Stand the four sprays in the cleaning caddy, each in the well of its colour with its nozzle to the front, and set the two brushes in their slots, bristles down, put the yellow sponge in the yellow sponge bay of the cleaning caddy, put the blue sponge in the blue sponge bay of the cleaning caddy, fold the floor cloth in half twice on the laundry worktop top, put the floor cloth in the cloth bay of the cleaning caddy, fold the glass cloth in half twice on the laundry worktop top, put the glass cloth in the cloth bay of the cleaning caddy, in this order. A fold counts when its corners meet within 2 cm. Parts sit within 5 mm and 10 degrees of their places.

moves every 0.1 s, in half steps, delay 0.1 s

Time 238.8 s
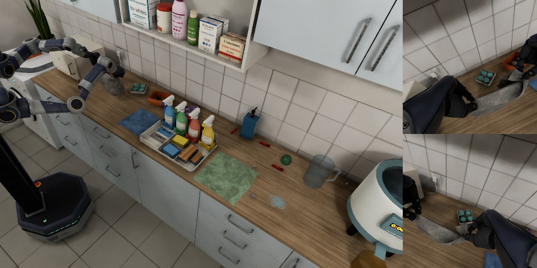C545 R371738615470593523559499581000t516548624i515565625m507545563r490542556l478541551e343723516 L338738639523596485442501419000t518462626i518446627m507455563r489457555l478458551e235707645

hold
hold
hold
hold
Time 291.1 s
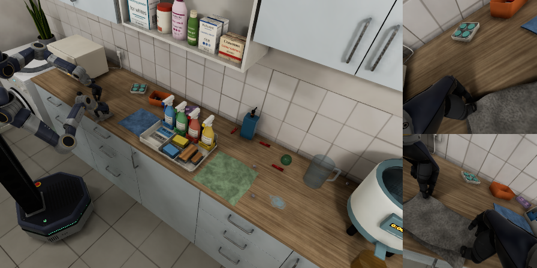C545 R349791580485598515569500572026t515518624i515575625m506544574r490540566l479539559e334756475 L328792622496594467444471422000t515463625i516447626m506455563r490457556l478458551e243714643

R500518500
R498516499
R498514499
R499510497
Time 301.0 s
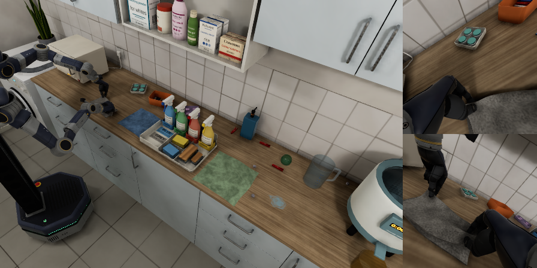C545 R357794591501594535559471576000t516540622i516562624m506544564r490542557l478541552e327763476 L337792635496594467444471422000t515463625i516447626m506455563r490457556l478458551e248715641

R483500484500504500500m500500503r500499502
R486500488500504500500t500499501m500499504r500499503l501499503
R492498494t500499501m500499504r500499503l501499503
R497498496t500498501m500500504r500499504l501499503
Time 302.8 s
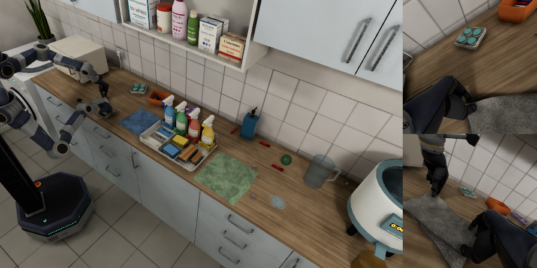C545 R353793588502594535561471573023t516521623i515574625m507543574r490541566l479539559e323767474 L337792635496594467444471422000t515463625i516447626m506455563r490457556l478458551e248715641

R497500496
R497490496
R499476497498498499500t497493501
R498466499496486498500t498496501
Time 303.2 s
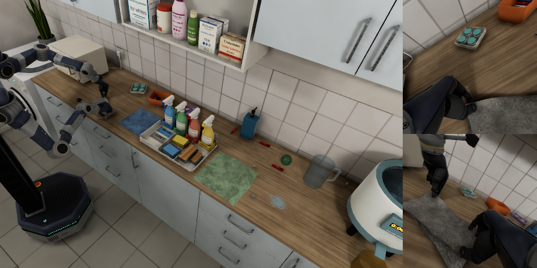C545 R353792588502594535561471574027t516516624i515574625m507543574r490541566l479539559e323766474 L337792635496594467444471422000t515463625i516447626m506455563r490457556l478458551e248715641

R496466500496472495500t499502500e556450493
R497478501492460494500t501506500e565434491
R497492501489452492500t501507499
R497496501489450492500t501505500
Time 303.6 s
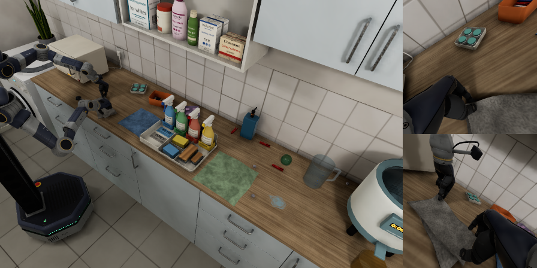C545 R353786588499595531545473585029t514514625i515574625m507543574r490541566l479539559e333757472 L337792635496594467444471422000t515463625i516447626m506455563r490457556l478458551e248715641

R497496501490450493500
R496496503490450493500
R496496503490448493500
R495496502490448493500
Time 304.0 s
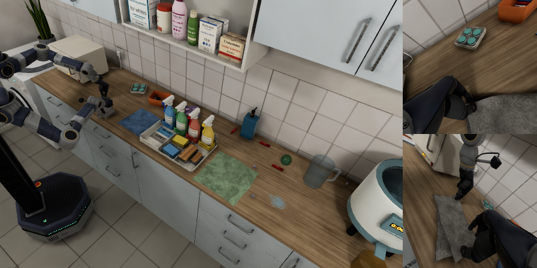C545 R353786588496597522513479597024t515519625i515574625m507543574r490541566l479539559e343744475 L337792635496594467444471422000t515463625i516447626m506455563r490457556l478458551e248715641

R495496502489450492500
R495496502489450492500
R495496502490448493500
R495496502491450491500
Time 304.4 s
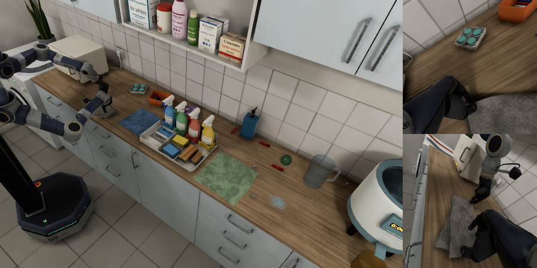C545 R352786589495599510470489595024t515519625i515574625m507543574r490541566l479539559e346739485 L337792635496594467444471422000t515463625i516447626m506455563r490457556l478458551e248715641

R495498502491452491500e504468561
R495498502492460494500
R496496500494472495500
R496498498497486496500
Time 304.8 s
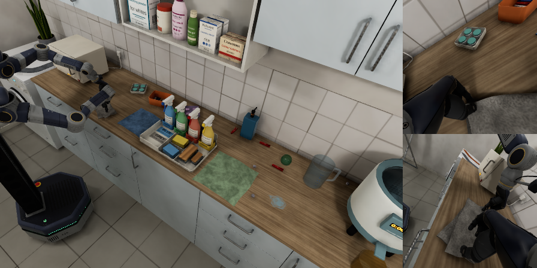C545 R351785589498600503438497578024t515519625i515574625m507543574r490541566l479539559e347733496 L337792635496594467444471422000t515463625i516447626m506455563r490457556l478458551e248715641

R499498497498496499500 L499498497
hold
hold
hold
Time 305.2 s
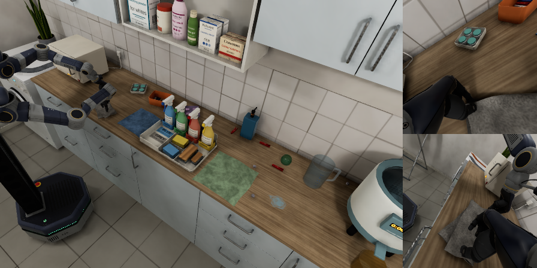C545 R351785589499600501433499574024t515519625i515574625m507543574r490541566l479539559e347732499 L337792635496594467444471422000t515463625i516447626m506455563r490457556l478458551e248715641

R494512495
R489524492
R488528489
R489528490
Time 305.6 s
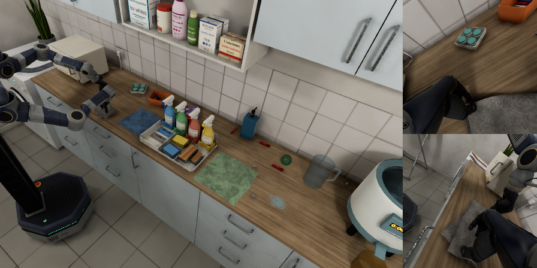C545 R350788589499600501433499574024t515519625i515574625m507543574r490541566l479539559e346734498 L337792635496594467444471422000t515463625i516447626m506455563r490457556l478458551e248715641

R492526494
R496522495
R496518498
R496514498
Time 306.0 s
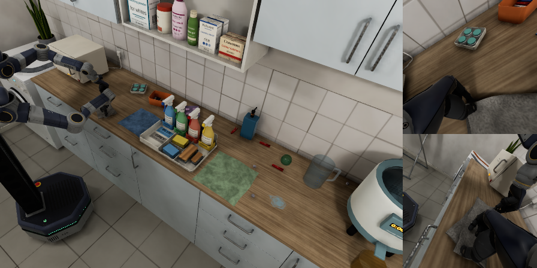C545 R349794587499600501433499574024t515519625i515574625m507543574r490541566l479539559e345737497 L337792635496594467444471422000t515463625i516447626m506455563r490457556l478458551e248715641

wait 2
R499506497
Ri500501501
Rt501504500i500497501
Rt500505500i500496501
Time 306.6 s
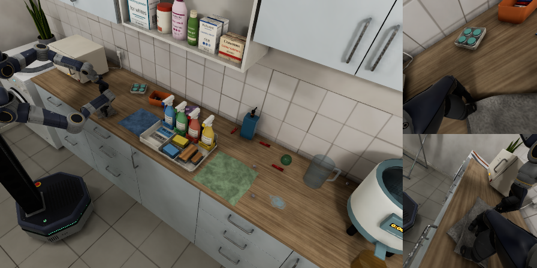C545 R349795588499600501433499574024t515519625i515573625m507543574r490541566l479539559e345738497 L337792635496594467444471422000t515463625i516447626m506455563r490457556l478458551e248715641

Rt500505500i500495500
Rt500506500i500493500
R500506496t500505500i500492500
Rt500506500
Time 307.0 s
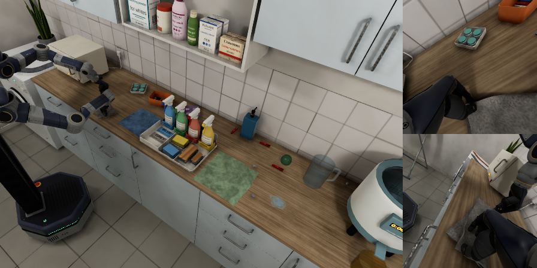C545 R348795588499600501433499574018t515524625i515570626m507543574r490541566l479539559e345738497 L337792635496594467444471422000t515463625i516447626m506455563r490457556l478458551e248715641

Rt500506499i501490499
Rt500506500i501495499
Rt500506500
hold
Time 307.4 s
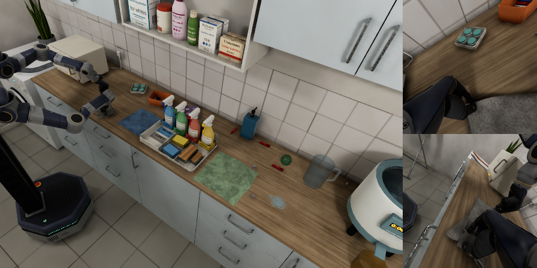C545 R348795588499600501433498574010t515529625i515566626m507543574r490541566l479539559e345738497 L337792635496594467444471422000t515463625i516447626m506455563r490457556l478458551e248715641

Rt500506499i500498499
Rt500507499
hold
Rt500505500i500498500
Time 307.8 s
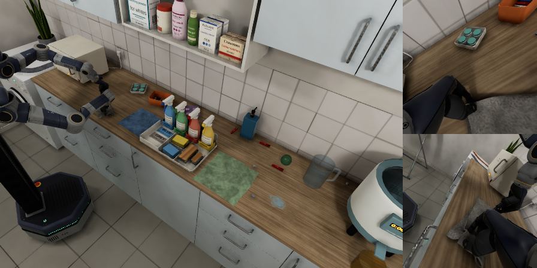C545 R348795588499600501433499574005t515535624i515567626m507544574r490541566l479539559e345738497 L337792635496594467444471422000t515463625i516447626m506455563r490457556l478458551e248715641

Rt500504500
Rt500504500
Rt500505500
Rt500506499
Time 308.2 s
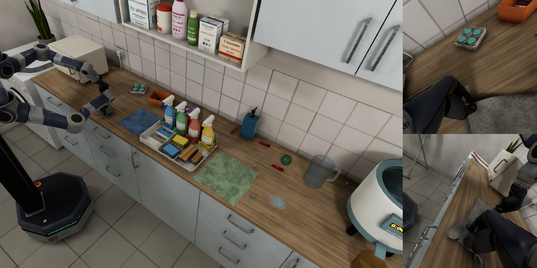C545 R348795588499600501433498574002t515538625i515567626m507544574r490541566l479539559e345738497 L337792635496594467444471422000t515463625i516447626m506455563r490457556l478458551e248715641

Rt500507499
Rt500507499
hold
hold
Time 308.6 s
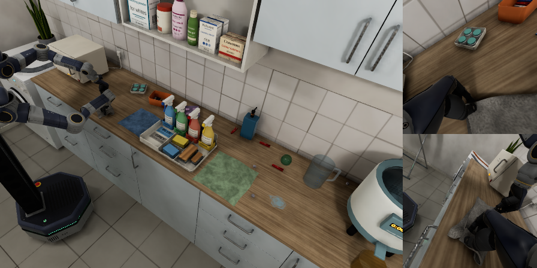C545 R349795588499600501433498574000t514542625i515568626m507544574r490541566l479539559e345738497 L337792635496594467444471422000t515463625i516447626m506455563r490457556l478458551e248715641

Rt501503499i501494499
Rt502507497i502489497m500500499r500500499
Rt502512495i502485496m500500497r500500497l500500497
Rt502514494i502484495l501500497
Rt502513495m500500497r500500497
Ri502486496m500500497r500500497l501501498
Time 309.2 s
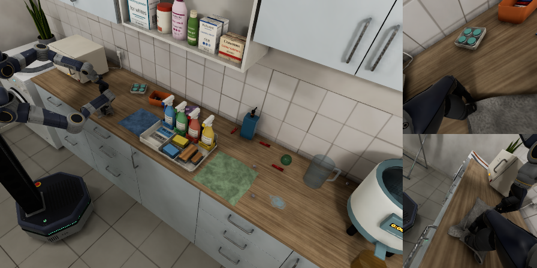C545 R348795588499600501433498574000t514544624i515564625m507544571r490541563l479539557e345738497 L337792635496594467444471422000t515463625i516447626m506455563r490457556l478458551e248715641

Rm500500497l500500498
Rm500500497r500500497l500500498
Rm500500497l500500498
Rm500500497r500501497l500501498
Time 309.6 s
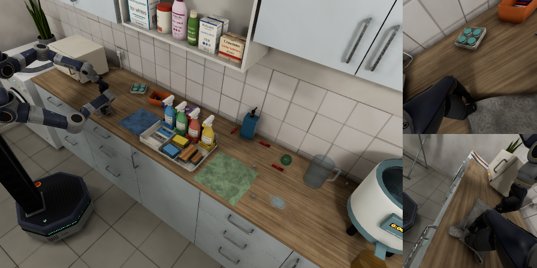C545 R348795588499600501433499574000t514543624i515564625m507544568r490541560l479540554e345738497 L337792635496594467444471422000t515463625i516447626m506455563r490457556l478458551e248715641

Rm500500497l500501498
R500504496m500500497r500501498l500501498
R500496496r500501498
R499486497m499501498l500501499e507486504
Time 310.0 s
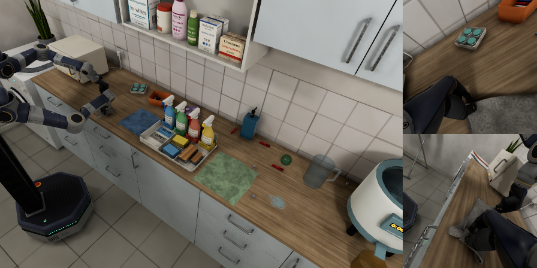C545 R348795588499600501433499574000t514543624i515564625m507544564r490542557l478541552e345738497 L337792635496594467444471422000t515463625i516447626m506455563r490457556l478458551e248715641

R500476500r499501499
R500468500
R498470499
R498474499
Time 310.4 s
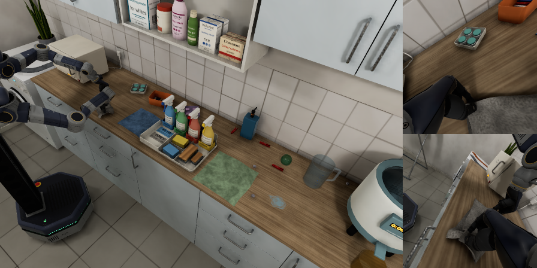C545 R349790588500600501433499574000t514543624i515563625m506545562r490542556l478542551e346735497 L337792635496594467444471422000t515463625i516447626m506455563r490457556l478458551e248715641

R498484499
hold
hold
hold
R504506500500498500500
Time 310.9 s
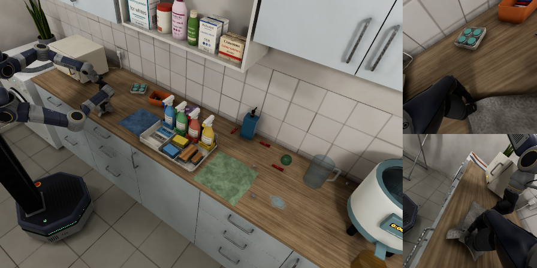C545 R349787588499600501433499574000t514543624i515563625m506545562r490542556l478542551e347734497 L337792635496594467444471422000t515463625i516447626m506455563r490457556l478458551e248715641

R508516502500496500500
R512520504500496500500
R513522505500496500500
R512520504
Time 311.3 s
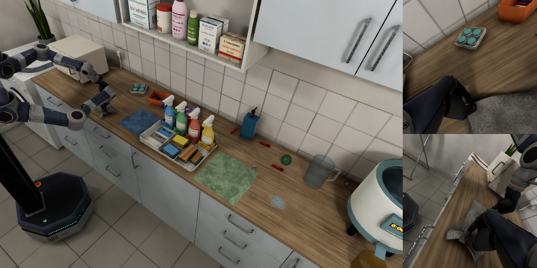C545 R351790589499600501432499573000t514543624i515563625m506545562r490542556l478542551e346734500 L337792635496594467444471422000t515463625i516447626m506455563r490457556l478458551e248715641

R510516503500498500500
R504508500
hold
R499500497501500498500
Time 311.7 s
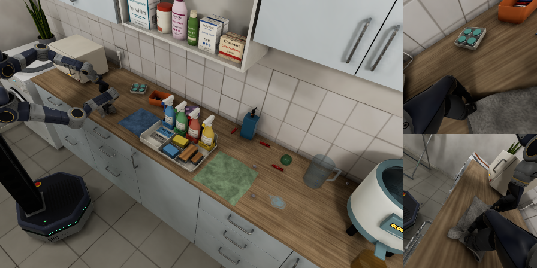C545 R353794590499600500430499572000t514543624i515563625m506545562r490542556l478542551e344735504 L337792635496594467444471422000t515463625i516447626m506455563r490457556l478458551e248715641

hold
Rt502512496i502488497r500501500
Rt501502498i501495498m500500502r500500502l500499501
Rt501484501i500507500m500499507r500499503l501499502
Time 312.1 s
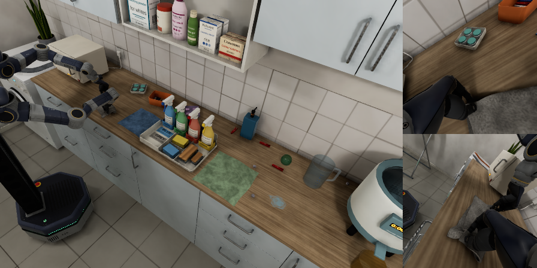C545 R353794590500600501430499572000t514543624i515563625m506545562r490543556l478542551e344735503 L337792635496594467444471422000t515463625i516447626m506455563r490457556l478458551e248715641

Rt501473500i500516500m500500507r500498508l501498507
Rt501471500i500518501m500499509r500499505l501499505
Rt500481499i500512500l500499503
Rt500492499i500506500m500499504r500500502l500500502
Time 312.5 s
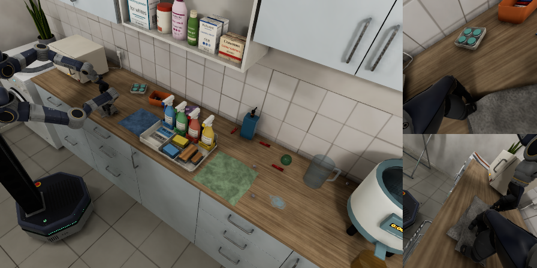C545 R353794590500600501430499572029t515517625i515579625m506544571r490541563l479540557e344735503 L337792635496594467444471422000t515463625i516447626m506455563r490457556l478458551e248715641

Rt500499500m500500502
Ri499502500r500500502
Rr500500502l500500501
hold
Ri500499500r500499501
hold
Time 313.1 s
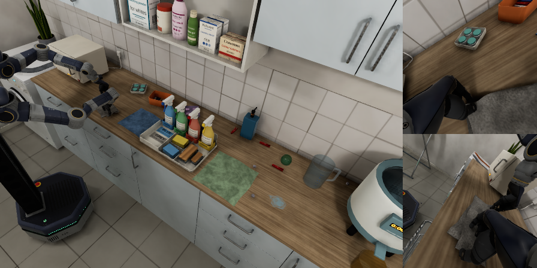C545 R353794590500600501430499572034t515513624i515582625m506543574r490541565l478540559e344735503 L337792635496594467444471422000t515463625i516447626m506455563r490457556l478458551e248715641

Rl501499501
hold
Ri501499500
R499496497
R500484496i500499500
R502470496500504500500
R505468498501516503500
R508470502502530505500e511490479
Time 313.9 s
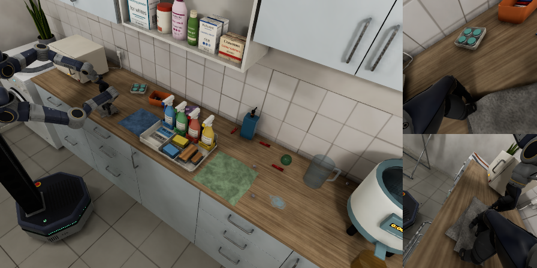C545 R353791590500600501431499572033t515513624i515580625m506543574r490540566l479539560e345734503 L337792635496594467444471422000t515463625i516447626m506455563r490457556l478458551e248715641

R511480506501542507500
R511492508501548507500
R510498507501550507500
R510496507501550507500
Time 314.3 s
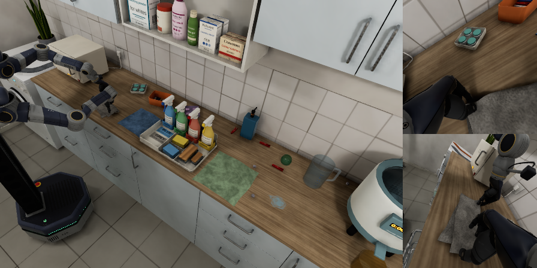C545 R356787592495600502455496589033t515513624i515580625m506543574r490540566l479539560e347734496 L337792635496594467444471422000t515463625i516447626m506455563r490457556l478458551e248715641

R510496507501548507500
R510498507501548507500e506494485
R510498507501550507500
R511496508501550507500
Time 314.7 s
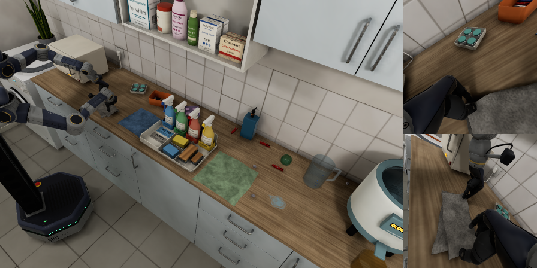C545 R358786594491599505491495599033t515513624i515580625m506543574r490540566l479539560e348734491 L337792635496594467444471422000t515463625i516447626m506455563r490457556l478458551e248715641

R510496507501550507500
R509496509501550507500
R509496509501550507500e505484507
R509496509501548507500
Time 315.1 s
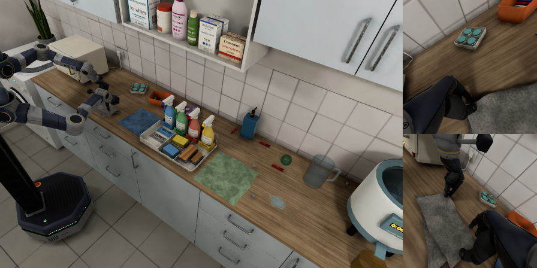C545 R361786596488599509529495595033t515513624i515580625m506543574r490540566l479539560e348733489 L337792635496594467444471422000t515463625i516447626m506455563r490457556l478458551e248715641

R510496507500548509500
R508496506500548509500
R508496506500540504500
R504498505501528503500
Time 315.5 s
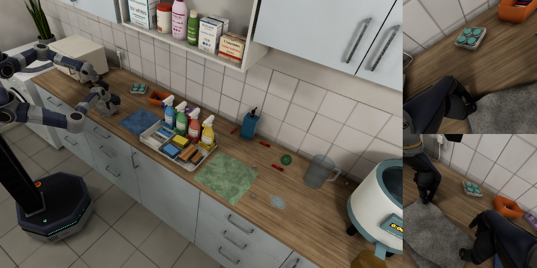C545 R363785599486598514562498579033t515513624i515580625m506543574r490540566l479539560e349731491 L337792635496594467444471422000t515463625i516447626m506455563r490457556l478458551e248715641

R502498501499514502500e501494512
hold
R499498497500502500500
hold
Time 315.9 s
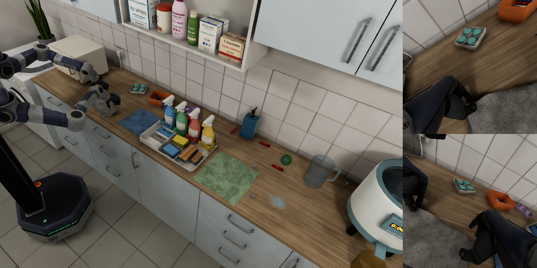C545 R364785600486598515571499570033t515513624i515580625m506543574r490540566l479539560e349730494 L337792635496594467444471422000t515463625i516447626m506455563r490457556l478458551e248715641

hold
R500512500499500502500
R504524502495500504500
R505528503495502504500
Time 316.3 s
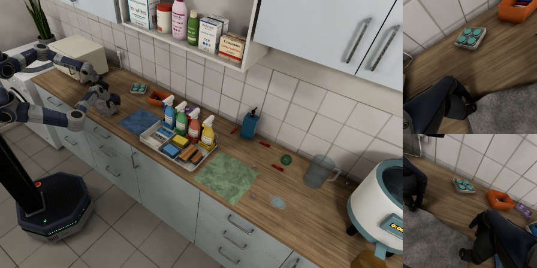C545 R364786600486598515572500569033t515513624i515580625m506543574r490540566l479539560e348731494 L337792635496594467444471422000t515463625i516447626m506455563r490457556l478458551e248715641

R505526503495502504500
R501524503
R498520499
R499516497
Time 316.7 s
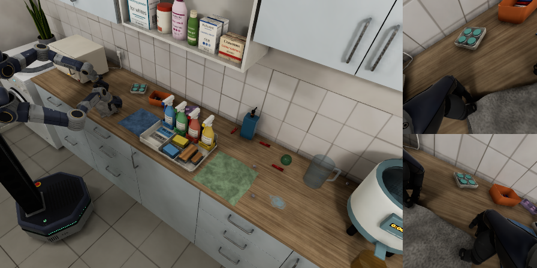C545 R365792601483598512573504569033t515513624i515580625m506543574r490540566l479539560e347733497 L337792635496594467444471422000t515463625i516447626m506455563r490457556l478458551e248715641

R499514497
hold
hold
hold
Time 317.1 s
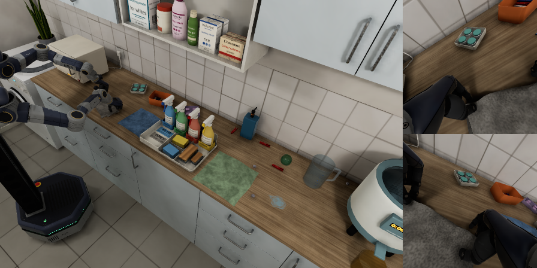C545 R365795601483598512573504569033t515513624i515580625m506543574r490540566l479539560e346734498 L337792635496594467444471422000t515463625i516447626m506455563r490457556l478458551e248715641

Rt499504500i500496500
Ri500495500
Rt500505500i500495500
Ri500495500
Rt500505500i500495500
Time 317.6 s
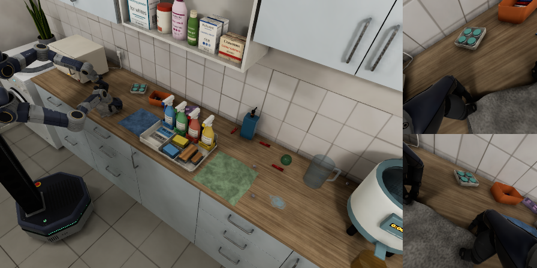C545 R365795601483598512573504569030t515514624i515577625m506543574r490540566l479539560e346734498 L337792635496594467444471422000t515463625i516447626m506455563r490457556l478458551e248715641

Ri500495500
Rt500505500i500495500
Ri500495500
Rt500506500i500495500
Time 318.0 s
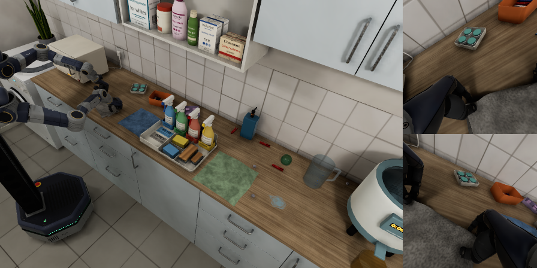C545 R365795601483598512573504569025t516517625i515571625m506543574r490540566l479539560e346734498 L337792635496594467444471422000t515463625i516447626m506455563r490457556l478458551e248715641

Ri500495500
Rt499506500i500495500
Rt499506500i500495500
Rt499507500i500495500
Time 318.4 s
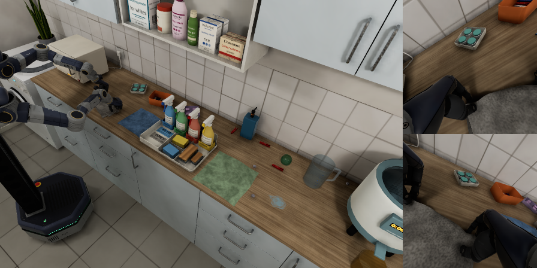C545 R365795601483598512573504569020t516520625i515565626m506543574r490540566l479539560e346734498 L337792635496594467444471422000t515463625i516447626m506455563r490457556l478458551e248715641

Rt499508499i500494500
Rt499508499i500494500
Rt500508499i501494500
Ri501493500
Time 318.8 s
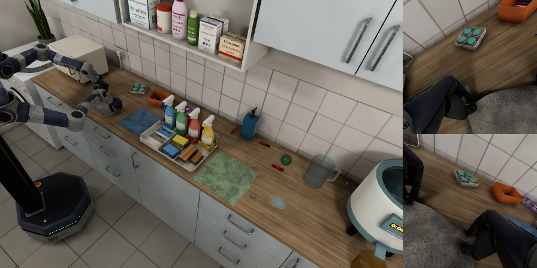C545 R365795601483598512573504569012t515524625i516560626m506543574r490540566l479539560e346734498 L337792635496594467444471422000t515463625i516447626m506455563r490457556l478458551e248715641

Rt500507500i501493500
Ri501492499
Rt499507500i501492498
Rt500508498i501493498m500500499l500500499
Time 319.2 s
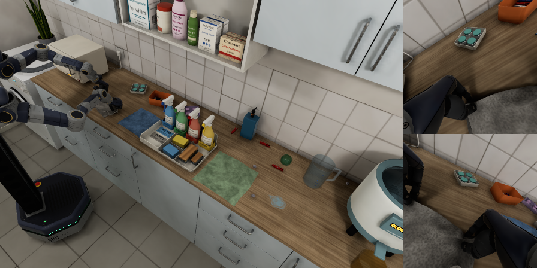C545 R365795601483598512572504569005t515528625i517553626m506543574r490540566l479539560e346734498 L337792635496594467444471422000t515463625i516447626m506455563r490457556l478458551e248715641

Rt500512496i502490496m500500497r500500497l500501498
Rt501516495i503486494l501500497
Rt501516495m500500497r500500497l501501497
Rm500500497r500500497
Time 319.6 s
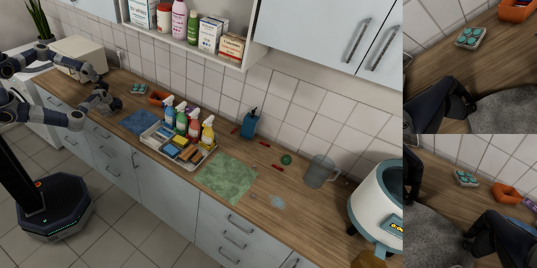C545 R365795601483598512573504569000t516531625i519548625m506543572r490540564l479539558e346734498 L337792635496594467444471422000t515463625i516447626m506455563r490457556l478458551e248715641

Rm500500497r500500497l501500498
Ri494490496m500500497r500500497l500500498
Rm500500497r500500497l500500498
Rm500500497l500500498
